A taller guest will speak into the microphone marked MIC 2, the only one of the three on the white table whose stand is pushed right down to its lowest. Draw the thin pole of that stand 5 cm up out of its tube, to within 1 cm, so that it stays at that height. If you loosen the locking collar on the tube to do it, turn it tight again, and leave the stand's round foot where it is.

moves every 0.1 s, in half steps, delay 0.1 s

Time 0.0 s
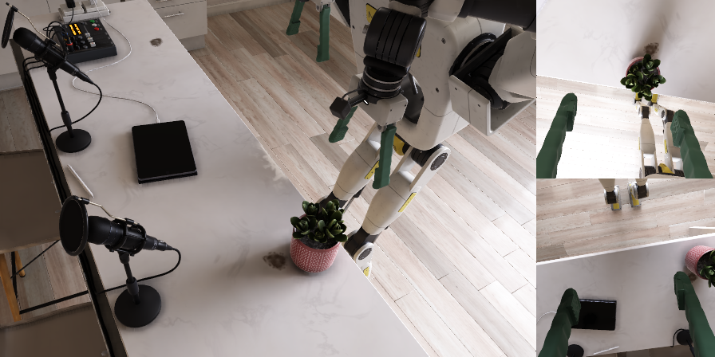C547 R532641499500600500548500412124e509558570 L550646402500600500452500588124e622566392

hold
R495502493497504496500e499500504 L493502497500502502500
R485506483495510493500e492502512 L484508493500504508500
R474512468492518487500e478514514 L471514487498508513500
R466516458486524482493 L460518481499510516494
R460518451484526479500 L455520476500512520500
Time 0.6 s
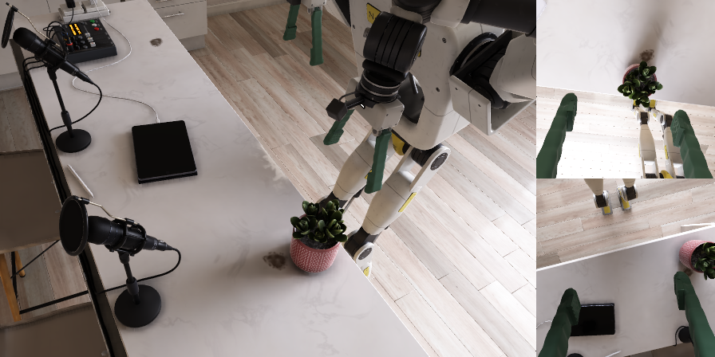C547 R528643494506600495539493408122e507559571 L546648401494600500456497590122e623567391

R456516449484526479491 L453518476500512522491
R458516451484528481500 L455520478500512520500
R462516450484528481489 L457520480500512520491
R462516450484526479500 L456518480498514521500e509540470
R460516451484526479489 L455518478498514523491e509552464
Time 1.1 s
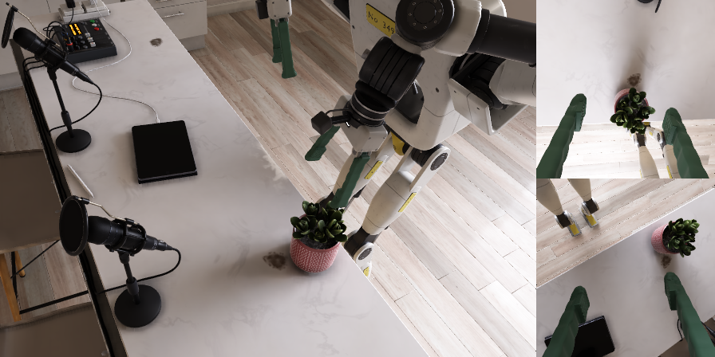C547 R517647481522595477513474404099e494573574 L533653395475597502467490594102e625575384

R458518449484528481500 L455520478500512522500e510550468
R458516449484528481490 L455520478500512520491
R458516451484528481500 L455520478500512520500
R458514451482528479489 L456518480500512522491e509550474
R458516451482528479500 L457518480498512523500e509554474
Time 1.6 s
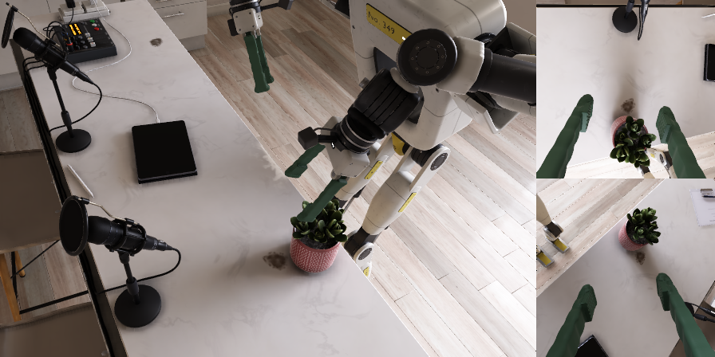C547 R505651468530585457482461410079e484587577 L521658389458591506481485597083e626587376

R458516451484528481489 L457520478498512521491
R458516449484526481500 L455518478500512520500
R458516449482526479489 L456518480500512522490
R456516451482528479500 L456520480500512522500
R458514451484528481489 L456520480500512520491
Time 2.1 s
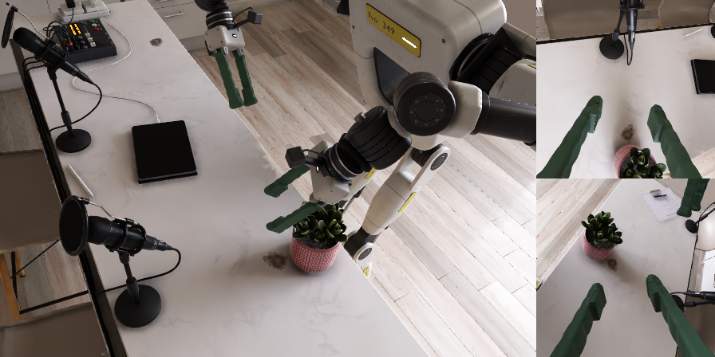C547 R494656455532571437453454424054e477604579 L509663384443581511495483598060e628598371

R458514451484528481500 L456518480500512520500
R456516449484528479496 L457518480500512522496
R456516451484528479500 L457518480498512523500e500530492
R456514451484528479500 L457518480498512523500
R456514451484528481500 L458518481500512520500
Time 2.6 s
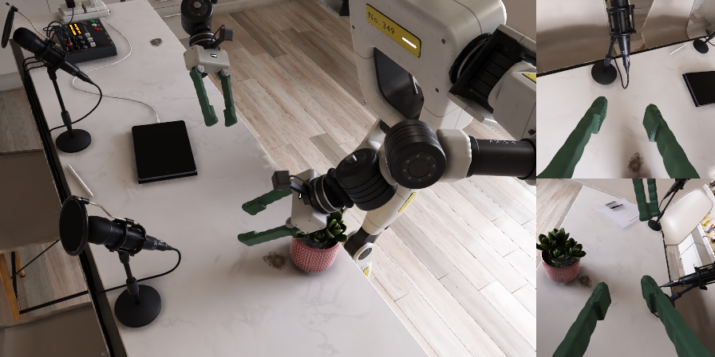C547 R482660442526556421428457446043e473619579 L497669379430569519510484598050e627608368

R456516451484528481500 L457518480500512520500
R456516451482528481500 L456518480500512522500
R456516451482528479500 L457520478500512522500
R456516451484528479500 L457518478500512520500
R454514452484528481500 L456516480498512521500
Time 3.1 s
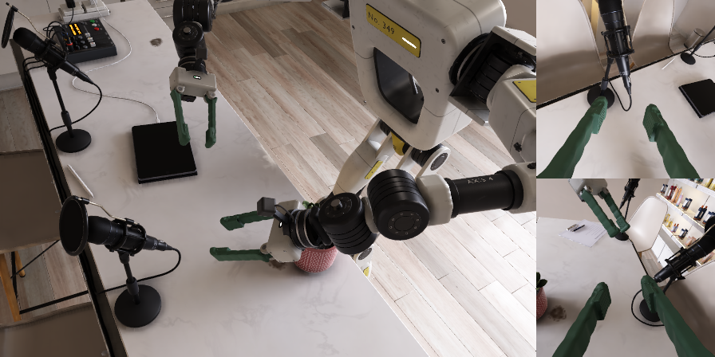C547 R469664429513539409410466473043e473635576 L485674374421555528524486596050e622617367

R454514452484528481500 L456518482498512523500
R456516451484528479500 L457520480500512522500
R457516453484528479500 L457518480500512520500
R455516454484528481500 L457518480500512520500
R455516454484528481500 L457518480500510520500
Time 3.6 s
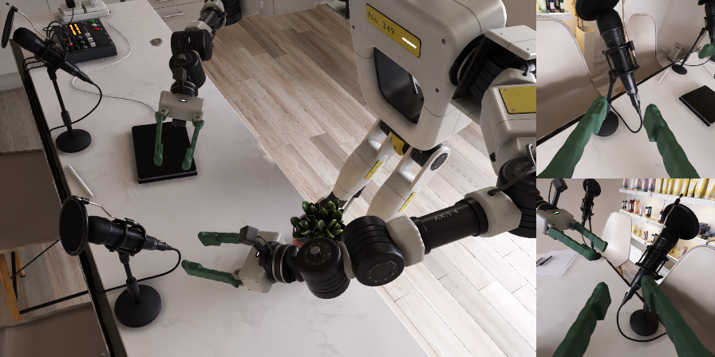C547 R457668417495524403402482500043e476649568 L473678369416540537538493592050e612628368

R455516454484530481500 L457518480500510520500
R460514459486526482500 L462514483500510520500
R469512467489520486500 L471514485499508516500
R480506479492514491500 L482508491500504510500
L493502497
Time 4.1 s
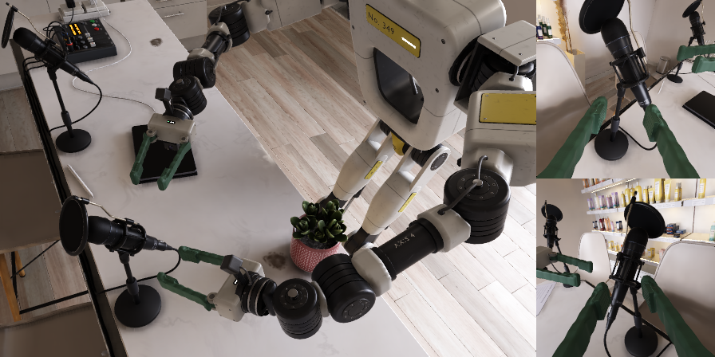C547 R446672406477515404403499523043e481659557 L464682364415526545547500588050e597642374

hold
hold
hold
R500510498 L498510498
R500528498500500498500e494520499 L498528500500500498500e501522494
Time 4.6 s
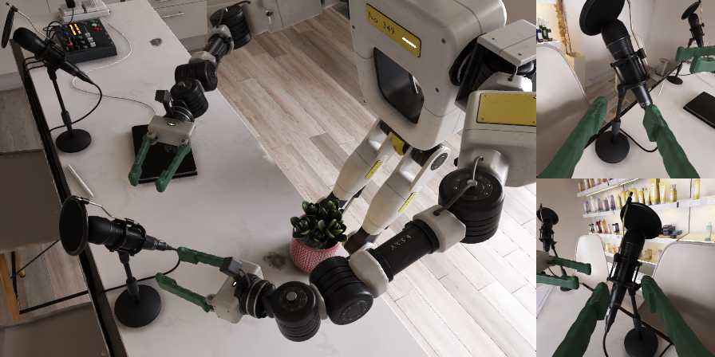C547 R446672406476514404403500524043e482660555 L464683364415526545547500588050e595644375

R500546498e486542501 L500546502e507542484
R498558500e482560503 L502558500502500498500e510558480
R498548498500500500500e484560503 L500550498e509562482
R500546500e486558503 L500546500e506560487
R500538502e488554502 L500540502e506554487
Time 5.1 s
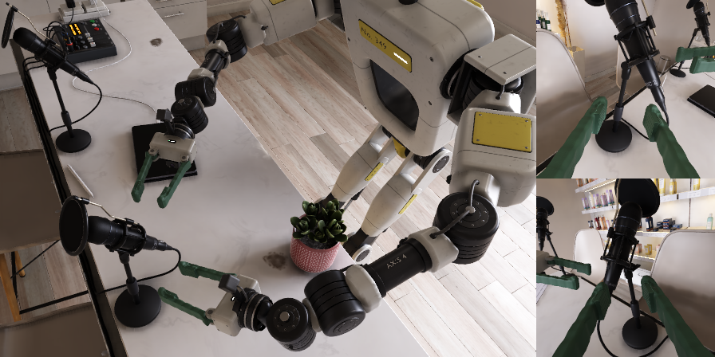C547 R446686406476515404403501524043e480672556 L463697364415527546547499588050e596655372

R500532502e488548502 L500532500e506548489
R500536500e488548502 L500534502e504548491
R500538500e490548502 L500536498e502552491
R500538498e492548501 L500536500e501552494
R500534500498500502500e492546501 L500534500e501550494
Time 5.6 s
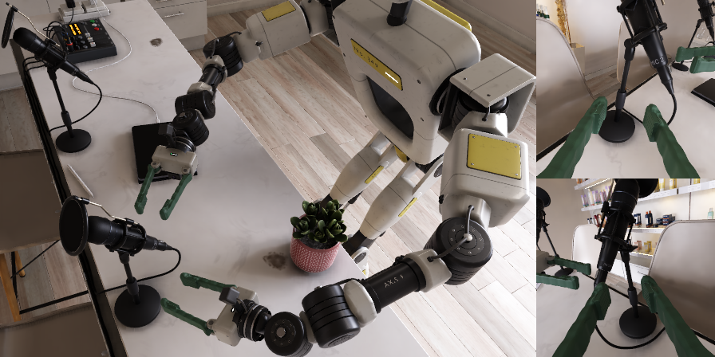C547 R446696406476515404403501525043e477685556 L464707364415526545547499588050e598670369

R502530500e492546501 L500534500498500502500e501552496
R500530500e494544501 L500530500e499552496
R500522500e492538500 L500522500e497546496
Re494524501 Le496532499
R500500500 L500500500
